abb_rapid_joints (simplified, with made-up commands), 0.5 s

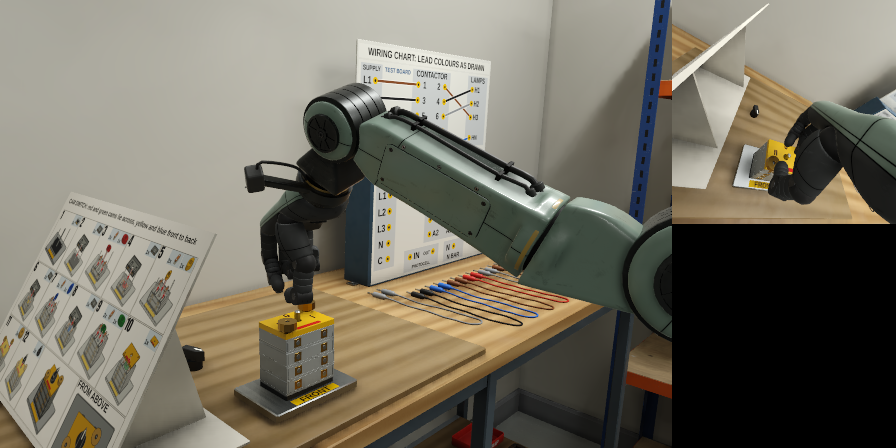R joints -36 19 96 -19 -83 29, 599 316 167, 0 0 -100, 100 7 0, 16, tips 22 31 128, 23 80 130, 8 52 89, -13 48 80. Torso joints 796. Base. Camera -62 516 399, 91 -37 -19, -37 -93 2
MoveAbsJ [-36.2,18.5,96.4,-19.3,-82.7,29.3], v10, fine, tool0;
g_MoveTo 16.3;
Set_thumb [22.2,30.6,128.4];
Set_index [23.1,79.8,130.1];
Set_middle [7.8,52.2,89.5];
Set_ring [-13.4,48.3,79.7];
Set_torso [796.1];
Set_base [0.0,0.0,0.0];

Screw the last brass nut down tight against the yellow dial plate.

MoveAbsJ [-30.7,17.3,97.4,-3.6,-77.5,5.3], v150, fine, tool0;
g_MoveTo 15.8;
Set_thumb [22.3,31.3,128.4];
Set_index [23.1,80.5,130.1];
Set_middle [7.8,52.9,89.8];
Set_ring [-13.5,47.8,80.0];
Set_base [0.2,0.0,0.0];
